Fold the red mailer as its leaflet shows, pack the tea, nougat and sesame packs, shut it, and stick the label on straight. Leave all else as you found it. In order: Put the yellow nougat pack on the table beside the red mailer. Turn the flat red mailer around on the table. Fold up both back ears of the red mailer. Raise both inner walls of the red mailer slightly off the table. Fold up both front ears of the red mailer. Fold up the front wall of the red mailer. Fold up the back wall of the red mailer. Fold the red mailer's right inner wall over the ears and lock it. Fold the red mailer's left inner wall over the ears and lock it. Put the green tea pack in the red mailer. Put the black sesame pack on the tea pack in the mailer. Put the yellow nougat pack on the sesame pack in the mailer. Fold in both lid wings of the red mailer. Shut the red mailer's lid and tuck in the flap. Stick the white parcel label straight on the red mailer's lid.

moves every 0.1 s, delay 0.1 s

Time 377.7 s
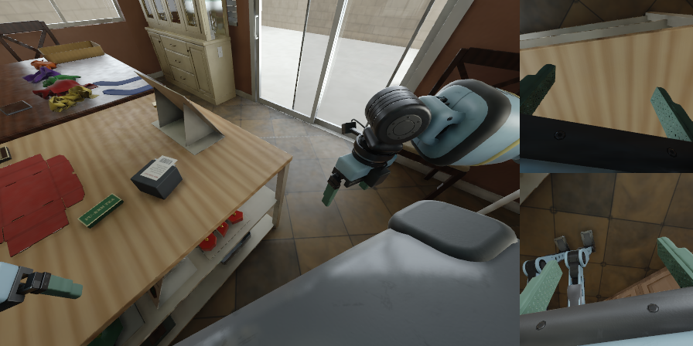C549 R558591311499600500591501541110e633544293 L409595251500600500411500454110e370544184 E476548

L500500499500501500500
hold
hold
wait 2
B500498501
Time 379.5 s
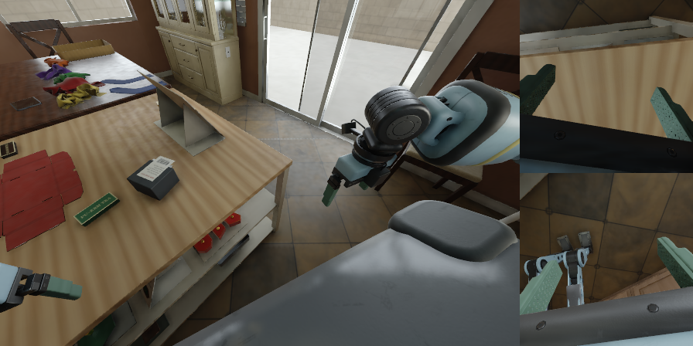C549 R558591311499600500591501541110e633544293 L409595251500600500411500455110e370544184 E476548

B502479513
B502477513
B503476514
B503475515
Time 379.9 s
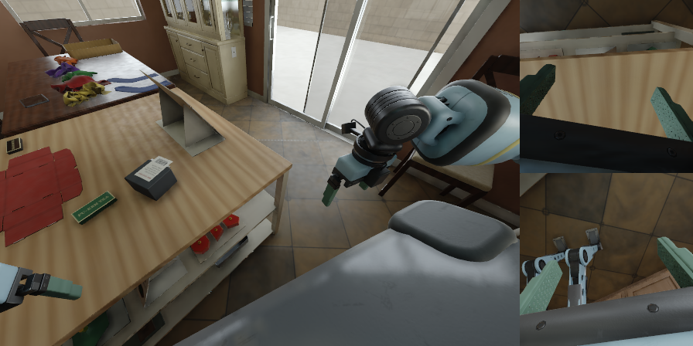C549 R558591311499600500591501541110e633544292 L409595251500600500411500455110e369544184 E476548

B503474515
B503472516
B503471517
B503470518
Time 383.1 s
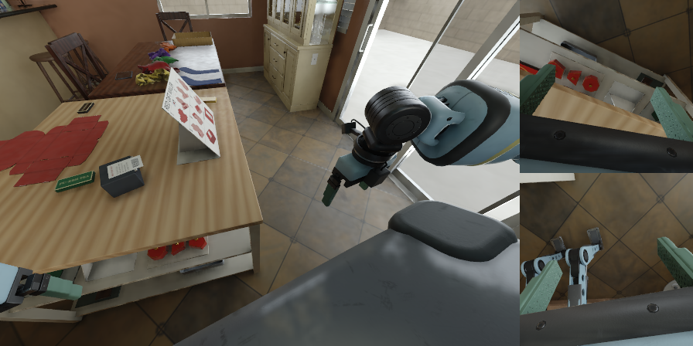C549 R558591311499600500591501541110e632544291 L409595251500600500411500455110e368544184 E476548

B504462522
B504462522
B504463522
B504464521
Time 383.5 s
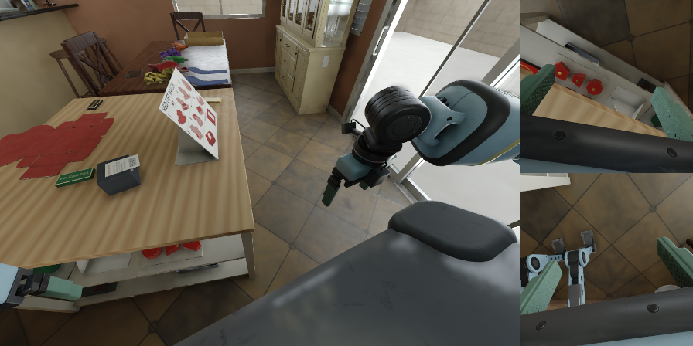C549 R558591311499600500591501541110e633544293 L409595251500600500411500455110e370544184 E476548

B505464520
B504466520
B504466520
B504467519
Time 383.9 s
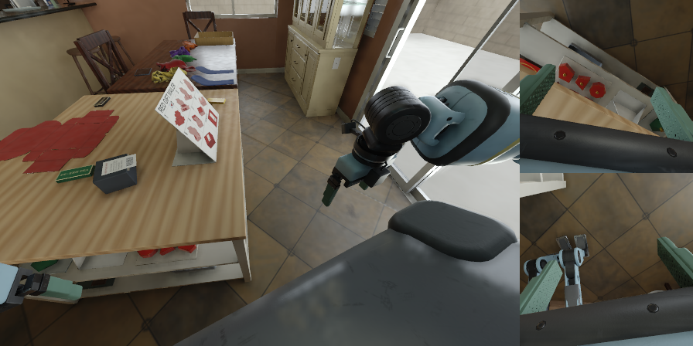C549 R558591311499600500591501541110e633544293 L409595251500600500411500455110e370544184 E476548

B504468518
B503469518
B503470518
B503471517
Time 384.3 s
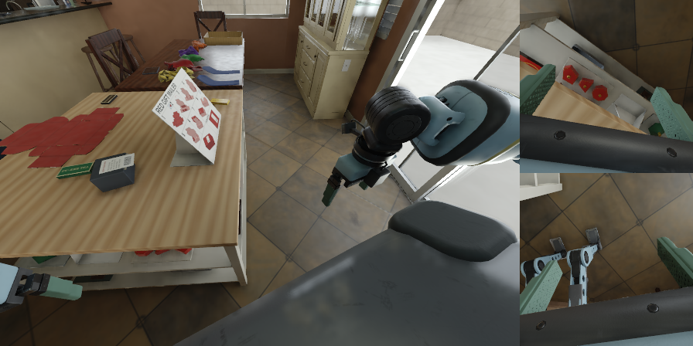C549 R558591311499600500591501541110e633544293 L409595251500600500411500455110e370544184 E476548

B503472516
B503474515
B503475515
B503476514
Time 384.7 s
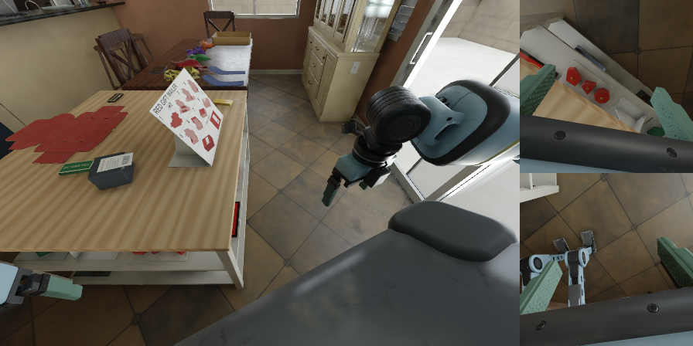C549 R558591311499600500591501541110e632544292 L409595251500600500411500455110e369544184 E476548

B502477513
B502479512
B502480512
B502482511
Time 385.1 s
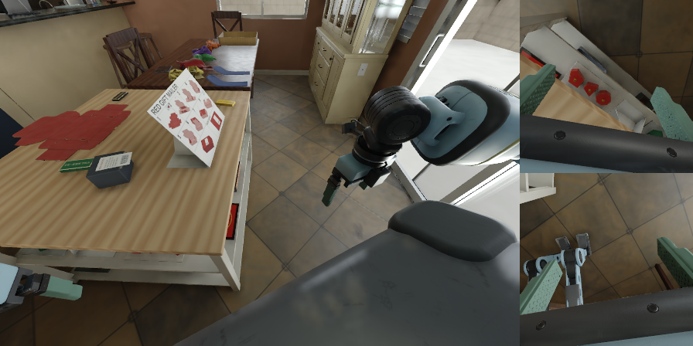C549 R558591311499600500591501541110e633544292 L409595251500600500411500455110e369544184 E476548

B502483510
B502485509
B501486508
B501487507
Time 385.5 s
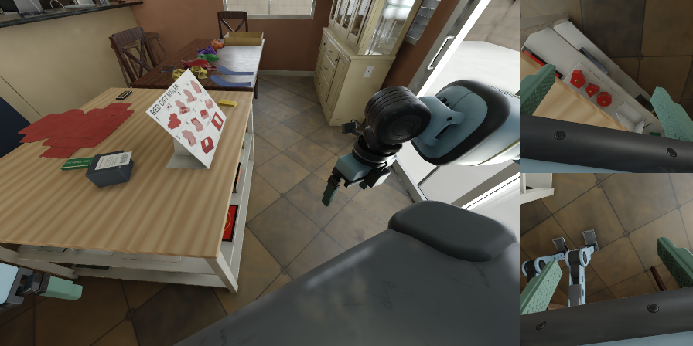C549 R558591311499600500591501541110e633544293 L409595251500600500411500455110e370544184 E476548

B501489506
B501491506
B501492505
B501493504
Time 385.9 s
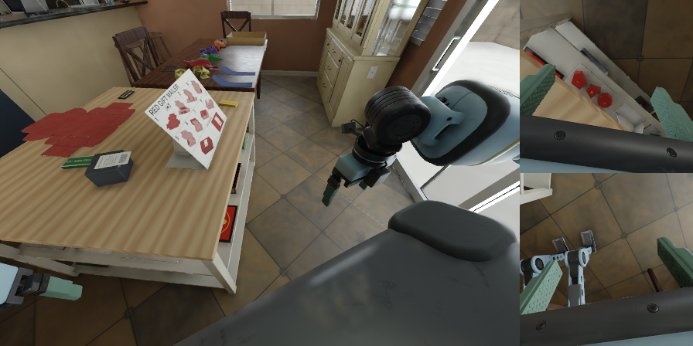C549 R558591311499600500591501541110e633544292 L409595251500600500411500455110e370544184 E476548

B500495502
B500497501
hold
B501499501
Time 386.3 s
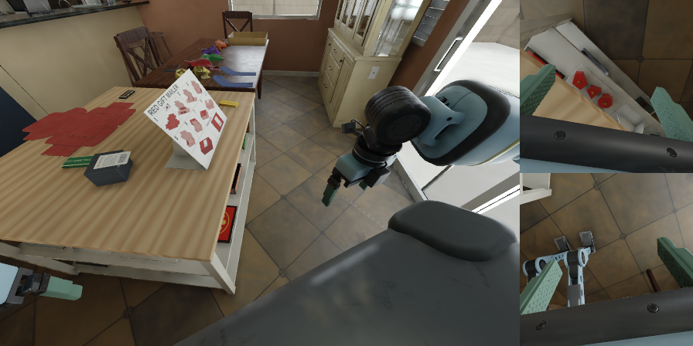C549 R558591311499600500591501541110e633544293 L409595251500600500411500455110e370544184 E476548

B501498502
B502496503
B502495503
B503493505
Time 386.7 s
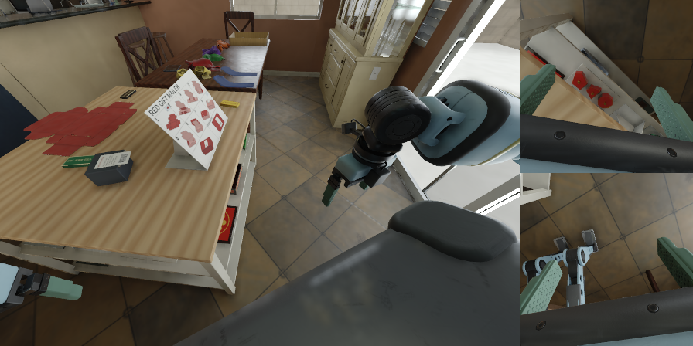C549 R558591311499600500591501541110e633544293 L409595251500600500411500455110e370544184 E476548

B504491506
B506489507
B507487508
B507486510
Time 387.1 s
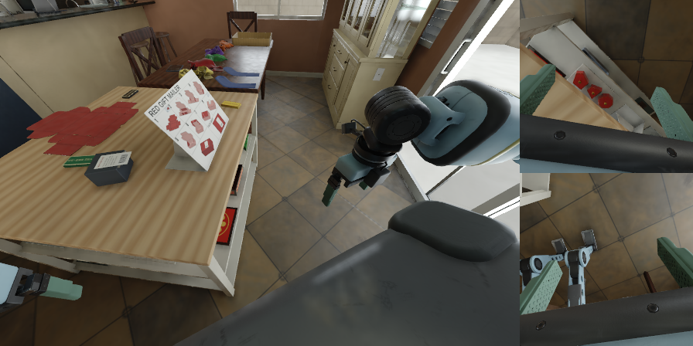C549 R558591311499600500591501541110e633544292 L409595251500600500411500455110e370544184 E476548

B508485511
B509483512
B509481512
B510479513
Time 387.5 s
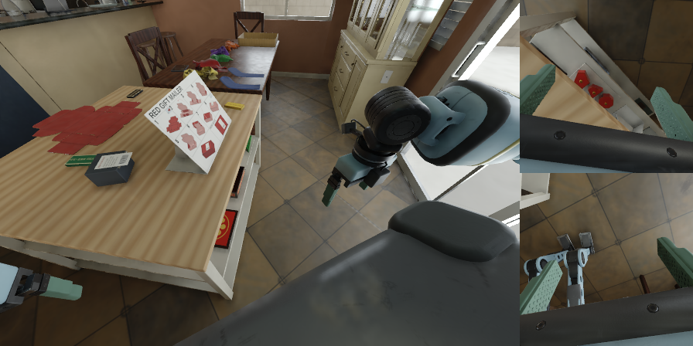C549 R558591311499600500591501541110e633544292 L409595251500600500411500455110e370544184 E476548

B511477515
B512476516
B513475517
B513474518
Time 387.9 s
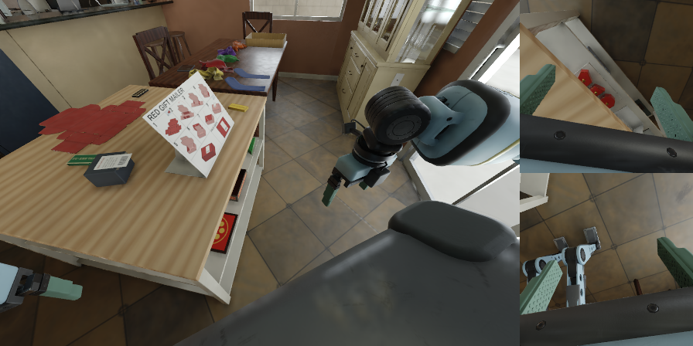C549 R558591311499600500591501541110e633544293 L409595251500600500411500455110e370544184 E476548

B514473519
B515471519
B516470520
B516469521
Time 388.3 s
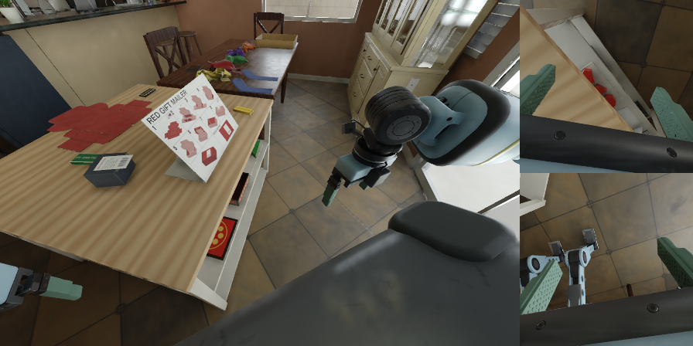C549 R558591311499600500591501541110e633544293 L409595251500600500411500455110e370544184 E476548

B516468522
B517467523
B518465523
B518464524
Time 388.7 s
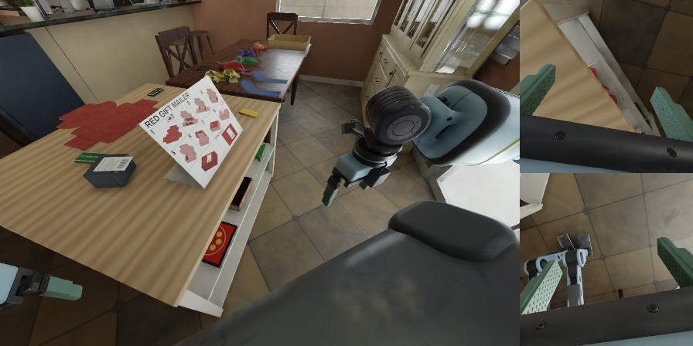C549 R558590311499600500591501541110e633544291 L409595251500600500411500455110e369544184 E476548

B518464524
B519463525
B520463525
B520462526
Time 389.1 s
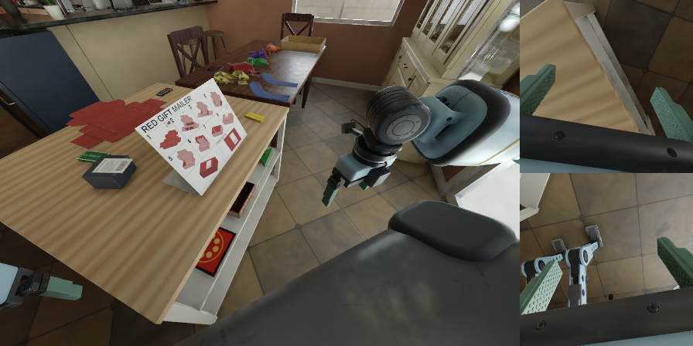C549 R558591311499600500591501541110e633544290 L409595251500600500411500455110e369544184 E476548

B520461527
B520461527
B521460526
B521460527
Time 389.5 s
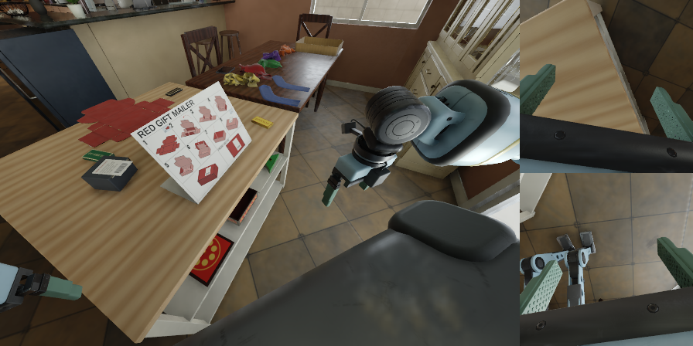C549 R558591311499600500591501541110e633544293 L409595251500600500411500455110e370544185 E476548

B521460527
B521460527
B521460527
B520460527
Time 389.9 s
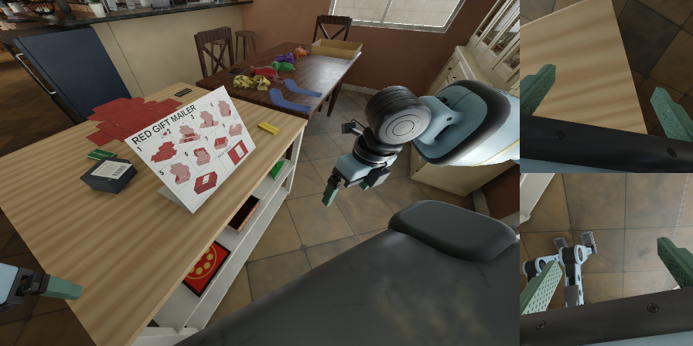C549 R558591311499600500591501541110e633544293 L409595251500600500411500455110e370544184 E476548

B520459528
B521459528
B521460527
B521461526
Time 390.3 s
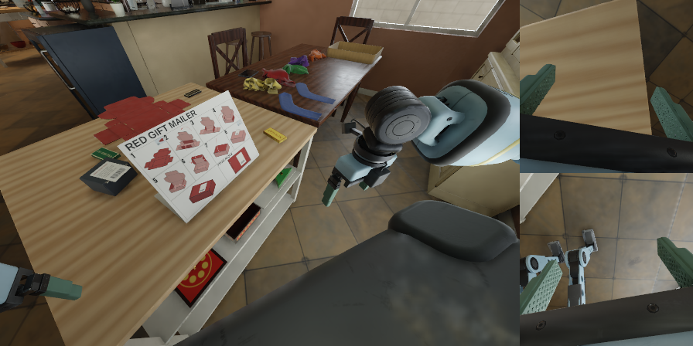C549 R558591311499600500591501541110e633544293 L409595251500600500411500455110e370544184 E476548

B520461526
B520462526
B520461527
B520462526
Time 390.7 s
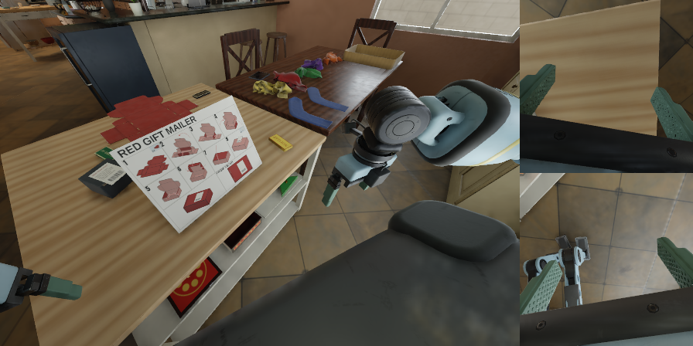C549 R558591311499600500591501541110e633544293 L409595251500600500411500455110e370544184 E476548

B519463525
B519463524
B518464524
B518465524
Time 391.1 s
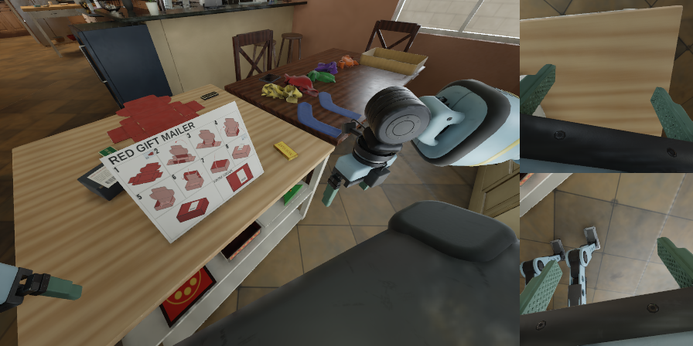C549 R558591311499600500591501541110e633544290 L409595251500600500411500455110e369544184 E476548

B518466523
B517467522
B516468522
B515470521
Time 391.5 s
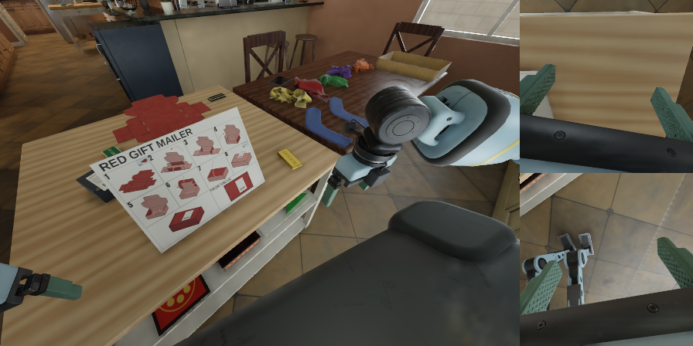C549 R558591311499600500591501541110e633544290 L409595251500600500411500455110e369544184 E476548

B515471520
B515472519
B514473518
B513474517
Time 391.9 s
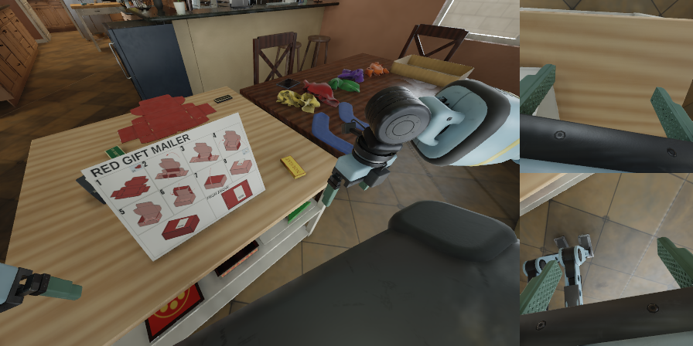C549 R558591311499600500591501541110e633544293 L409595251500600500411500455110e370544184 E476548

B512476516
B511477515
B510479514
B510480513
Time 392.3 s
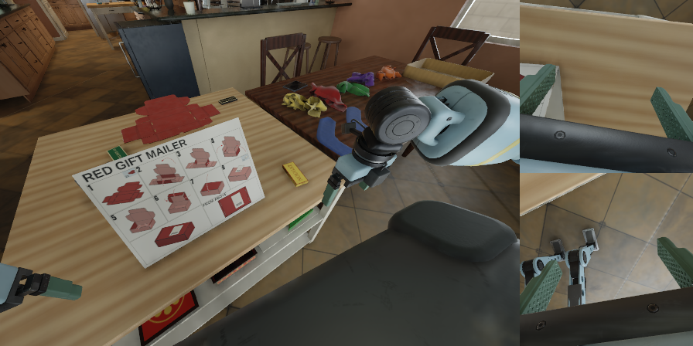C549 R558591311499600500591501541110e633544293 L409595251500600500411500455110e370544184 E476548

B510482512
B509484511
B507485510
B506487509
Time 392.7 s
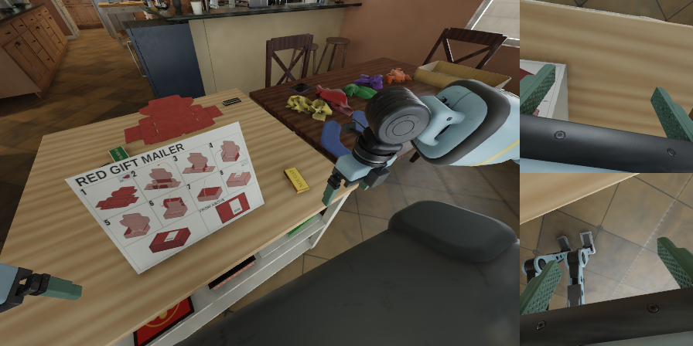C549 R558591311499600500591501541110e633544292 L409595251500600500411500455110e369544184 E476548

B505489508
B505490507
B504492505
B503493504
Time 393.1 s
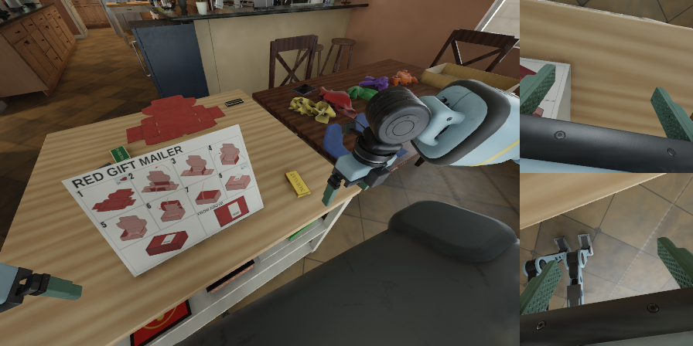C549 R558591311499600500591501541110e633544292 L409595251500600500411500455110e370544184 E476548

B502495503
hold
hold
hold
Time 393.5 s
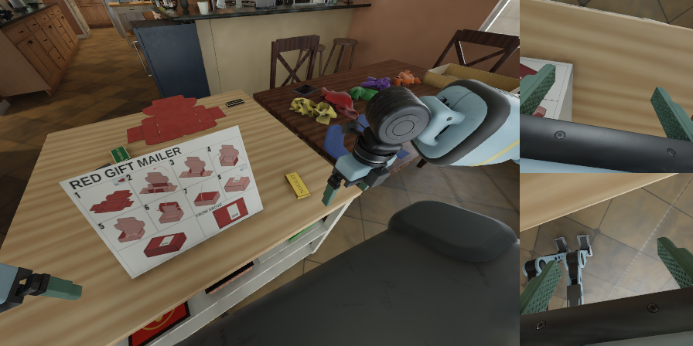C549 R558591311499600500591501541110e633544293 L409595251500600500411500455110e370544184 E476548

hold
hold
R498503508500496500500
R496506514500492500500
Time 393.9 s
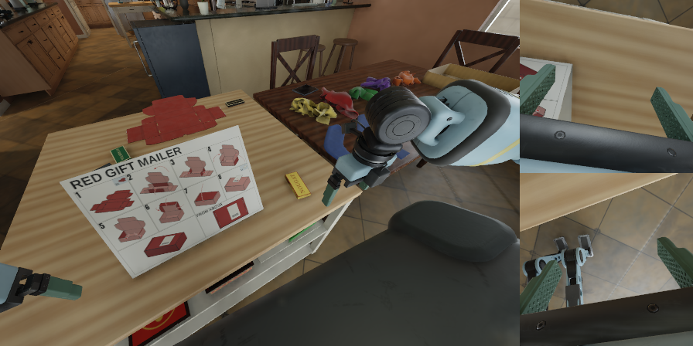C549 R557591312499600500590501543110e633544294 L409595251500600500411500455110e370544184 E476548

R496507514500487500500
R497506512500483500500
R498504510500482500500
R498504510500482500500
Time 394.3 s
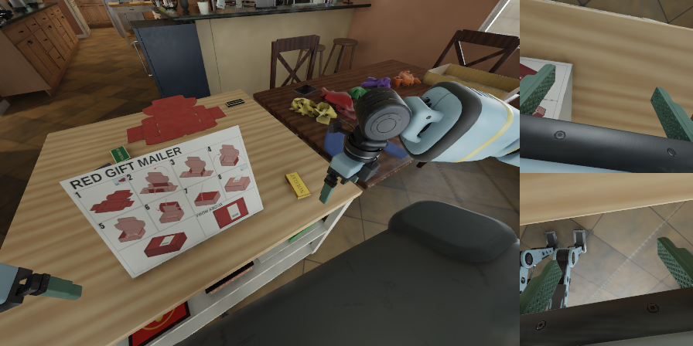C549 R556594317499600500578501563110e631546296 L409595251500600500411500455110e370544184 E476548

R497504510500481500500
R497505510500481500500
R498505510500482500500
R498504510500482500500
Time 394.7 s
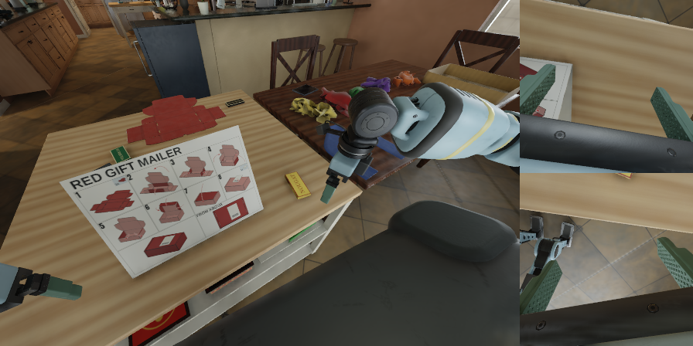C549 R555596322499600500557500582110e629547298 L409595251500600500411500455110e370544184 E476548

R497504510500481500500
R497504510500481500500
R498505510500482501500
R498505510500482501476
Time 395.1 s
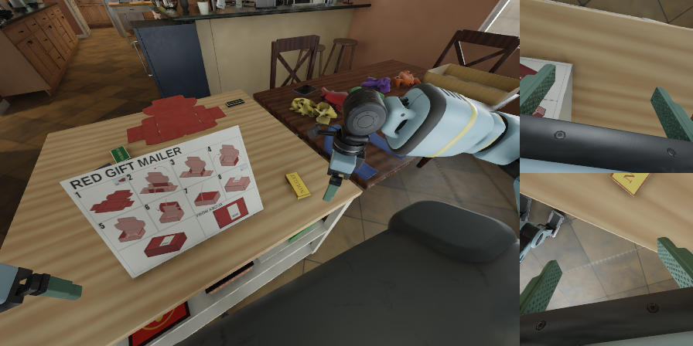C549 R554597326499600500532501595110e627548300 L409595251500600500411500455110e370544184 E476548

R497505510500481500500e495499505
R497504510500481500500
R497504511500481500500
R498505510500481500500
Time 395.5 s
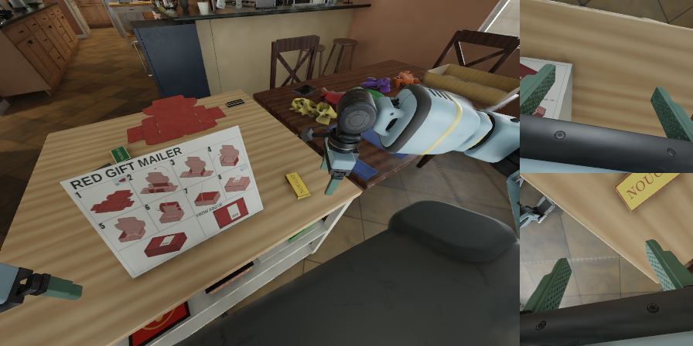C549 R552600331499600499504501600086e625548302 L409596251500600500411500455110e370544184 E476548

R498504510500482500500
R498504510500482500500
R497505510500481500500
R497505510500481500500
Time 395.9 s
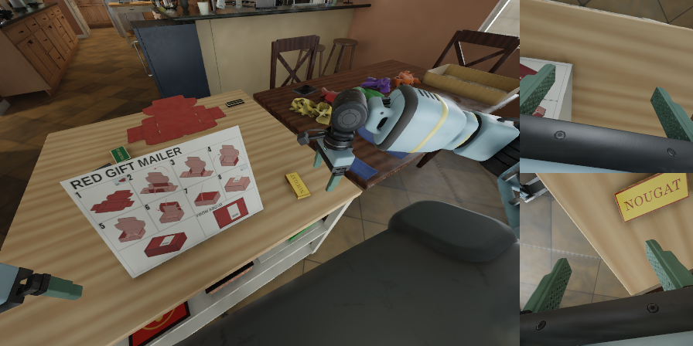C549 R552601335500600499480500598086e623549303 L409596251500600500411500455110e370544184 E476548

R498504510500481500500
R498504510500481500500
R497504510500481501500
R497505511500482501500
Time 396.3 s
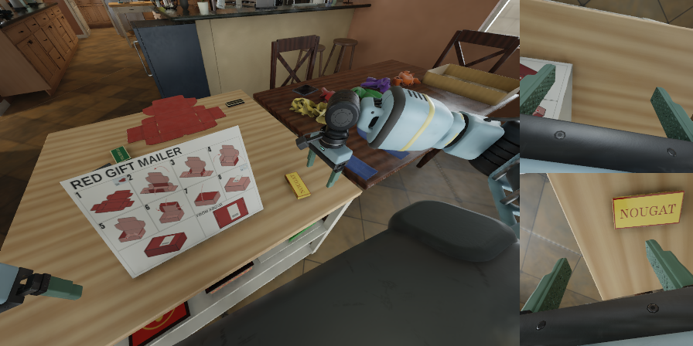C549 R550603339500600499452501588086e621551305 L409596251500600500411500455110e370544184 E476548

R498505511500482500500
R498505510500482500500e494498505
R497504509500481500500
R497504510500481500500
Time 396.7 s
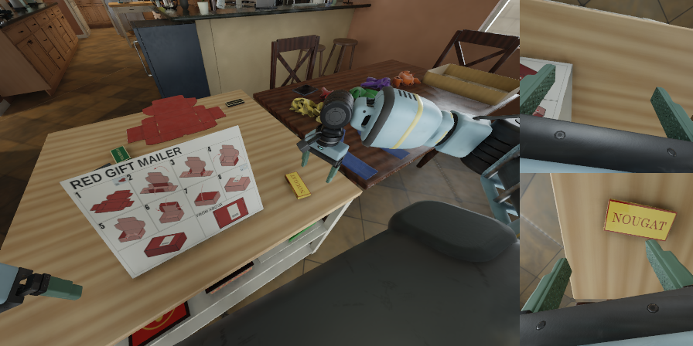C549 R549605344500600499427500569086e618551307 L409595251500600500411500455110e370544184 E476548

R498504510500481500500
R497505510500481500500
R497505510500482501500
R498505510500482501500
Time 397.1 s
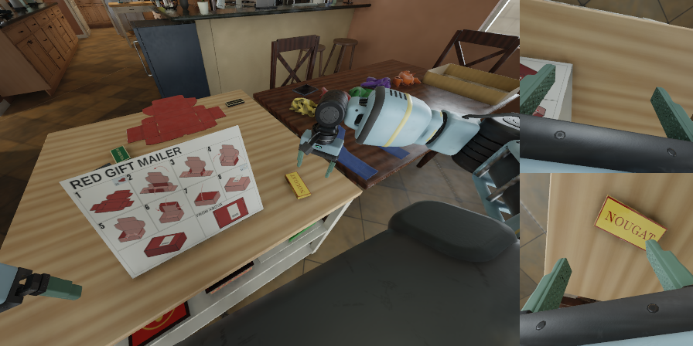C549 R548607348500600499411500546086e615552309 L409595251500600500411500455110e370544184 E476548

R498504510500481500500
R497504510500481500500
R497505510500481500500
R497505510500481500500
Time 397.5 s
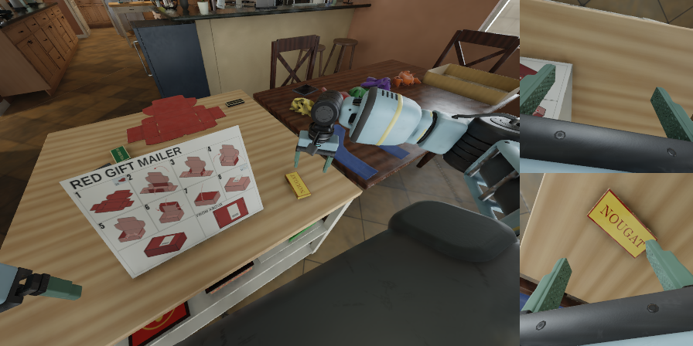C549 R547609352500600499403500522086e613552311 L409595251500600500411500455110e370544184 E476548

R498504511500481500500
R498504511500482500500
R497504510500482501500e494498504
R497505509500481501500
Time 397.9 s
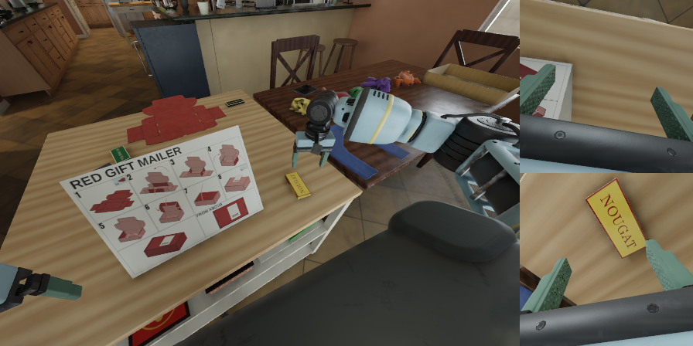C549 R546611357500600499400500491086e609553313 L409595251500600500411500455110e370544184 E476548

R498504510501481500500
R497505512501483500500
R495508517500489500500
R495510521500495500500
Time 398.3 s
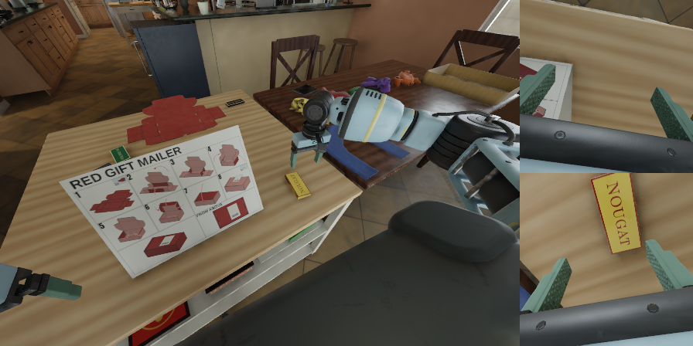C549 R544613363500600500406500467086e605554315 L409595251500600500411500455110e370544184 E476548

R496507515500498500500
hold
hold
hold
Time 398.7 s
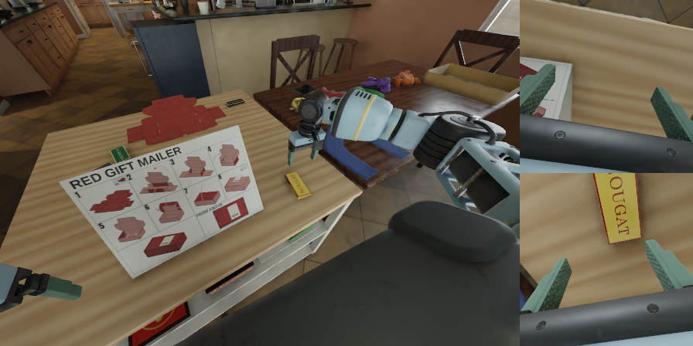C549 R543615367500600500406500465086e602555316 L409595251500600500411500455110e370544184 E476548

R499505492
R497512482500501500500
R496518475
R495521474
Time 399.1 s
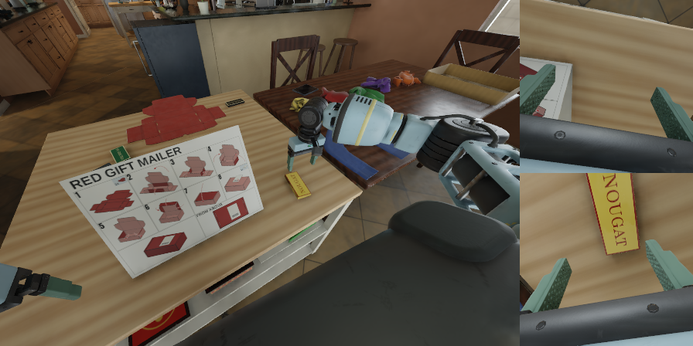C549 R542620360500600500406500466086e604557315 L409595251500600500411500455110e370544184 E476548

R496526478500501500500
R497528484
R498523491
R499517496e498503500
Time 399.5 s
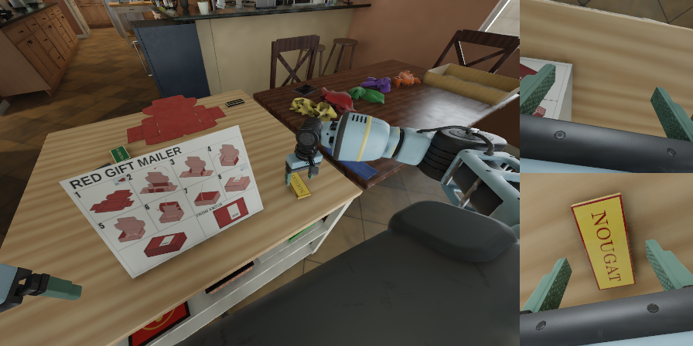C549 R541630353500600500406500467086e606560313 L409595251500600500411500455110e370544184 E476548

R500513499
R500510500
R500507500
R500502500
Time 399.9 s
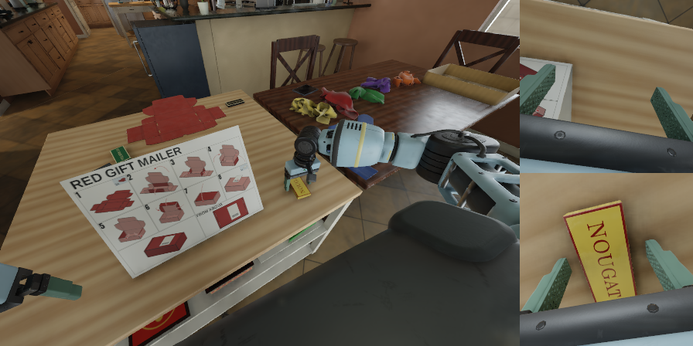C549 R541635353500600500406500467086e605562313 L409595251500600500411500455110e370544184 E476548

hold
R500499500500500500497
R500500501500500500496
R500500501
R500500500500500500497
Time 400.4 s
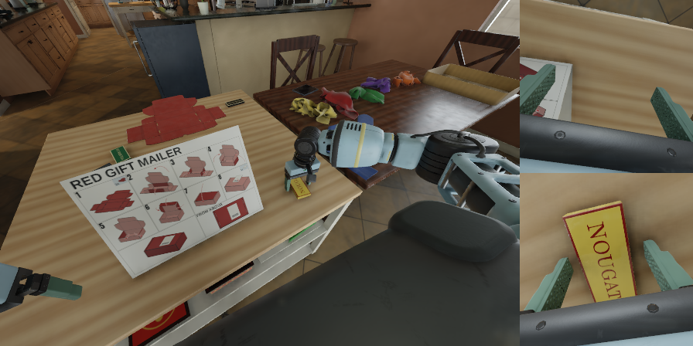C549 R541635353500600500406500467082e605562313 L409595251500600500411500455110e370544184 E476548

hold
R500500500500500500497
hold
R500500500500500500497
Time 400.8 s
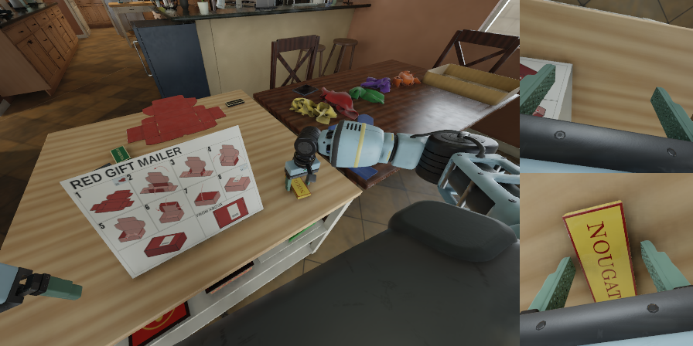C549 R541635353500600500406500467076e605562313 L409595251500600500411500455110e370544184 E476548

hold
R500500500500500500497
hold
R500500500500500500497
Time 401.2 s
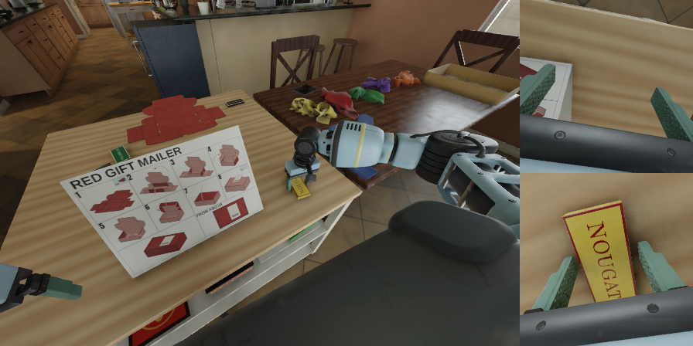C549 R541635353500600500406500467070e605562313 L409595251500600500411500455110e370544184 E476548

hold
R500500500500500500497
hold
R500500500500500500497
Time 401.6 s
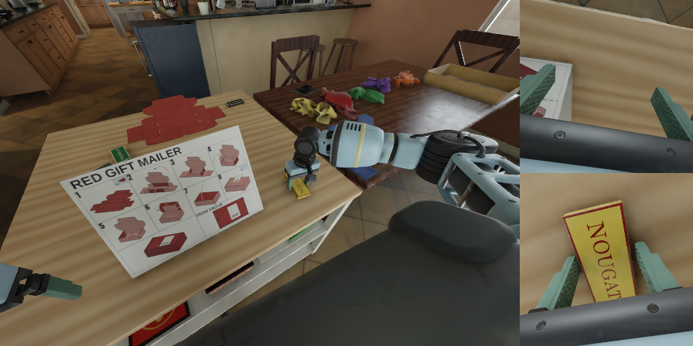C549 R541635353500600500406500467064e605562313 L409595251500600500411500455110e370544184 E476548

hold
R500500500500500500497
hold
R500500500500500500497
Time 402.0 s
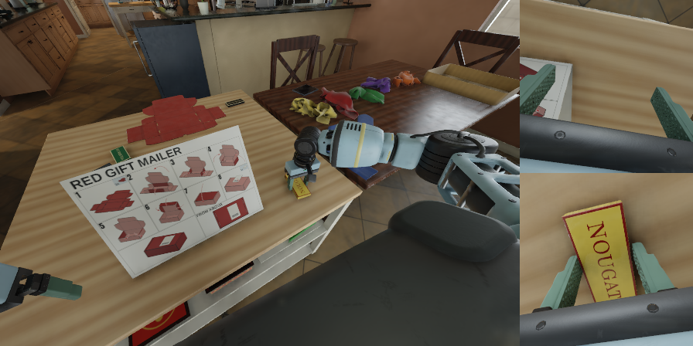C549 R541635353500600500406500467058e605562313 L409595251500600500411500455110e370544184 E476548

hold
R500500500500500500497
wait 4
R500488500
R500475500
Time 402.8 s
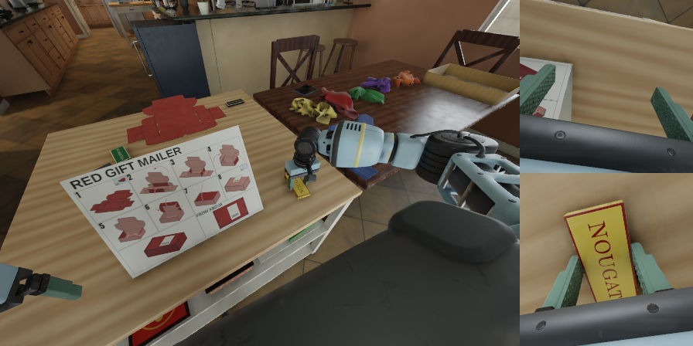C549 R541635353500600500406500467055e605562313 L409595251500600500411500455110e370544184 E476548

R501462499
R504456495
R507454490
R511458485
